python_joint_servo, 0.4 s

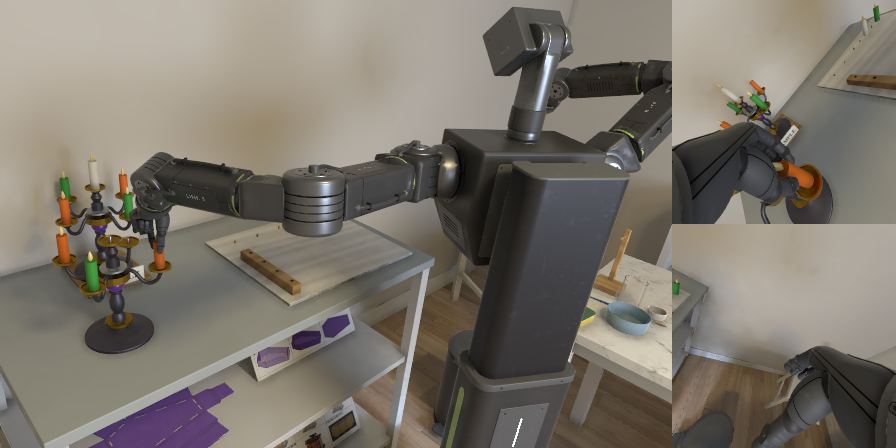R joints -9 128 15 118 99 -46 46, 482 -300 1184, 0 0 -100, 100 0 0, 81, tips 13 -10 103, 18 89 104, 3 90 105, -11 90 102, -24 88 86. L joints 84 134 -91 87 116 -54 -38, 152 699 1043, -1 -1 -100, -96 -29 2, 13, tips 12 -26 104, 20 -51 105, 5 -52 106, -8 -36 47, -18 -35 43. Torso joints 768. Base. Camera -820 620 1543, 87 -26 -42, -24 -97 9
right.servo_j([-0.165, 2.239, 0.267, 2.067, 1.726, -0.806, 0.799])
right.gripper.move(0.081)
right.move_thumb(0.013, -0.010, 0.103)
right.move_index(0.018, 0.089, 0.104)
right.move_middle(0.003, 0.090, 0.105)
right.move_ring(-0.011, 0.090, 0.102)
right.move_little(-0.024, 0.088, 0.086)
left.servo_j([1.459, 2.332, -1.595, 1.519, 2.031, -0.943, -0.668])
left.gripper.move(0.013)
left.move_thumb(0.012, -0.026, 0.104)
left.move_index(0.020, -0.051, 0.105)
left.move_middle(0.005, -0.052, 0.106)
left.move_ring(-0.008, -0.036, 0.047)
left.move_little(-0.018, -0.035, 0.043)
torso.move(0.768)
base.move(0.000, 0.000, 0.000)

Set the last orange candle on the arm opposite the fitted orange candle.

left.gripper.move(0.019)
left.move_thumb(0.011, -0.023, 0.105)
left.move_index(0.020, -0.055, 0.105)
left.move_middle(0.005, -0.055, 0.106)
left.move_ring(-0.009, -0.035, 0.047)
left.move_little(-0.018, -0.034, 0.044)
